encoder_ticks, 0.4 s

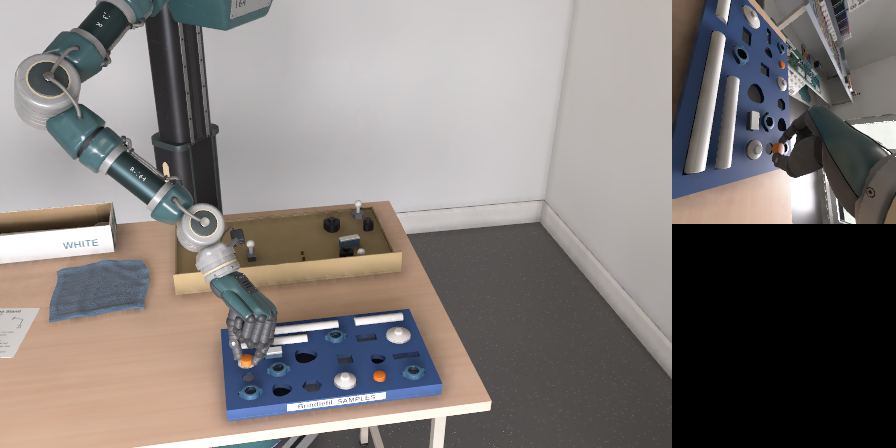R joints -2 66 -38 89 6 -26 44, 426 -458 802, 6 -35 -93, 99 17 -1, 7, tips 15 30 124, 15 61 126, 7 45 65, -10 42 58, -22 41 52. Torso joints 841. Base. Camera 1059 -1209 1600, -46 74 -49, 85 52 0
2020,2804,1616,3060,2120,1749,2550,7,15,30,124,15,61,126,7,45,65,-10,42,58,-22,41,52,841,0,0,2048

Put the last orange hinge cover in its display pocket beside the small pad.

2032,2764,1612,3007,2099,1775,2535,0,15,35,123,15,56,125,7,44,66,-10,42,58,-22,40,53,841,0,0,2048
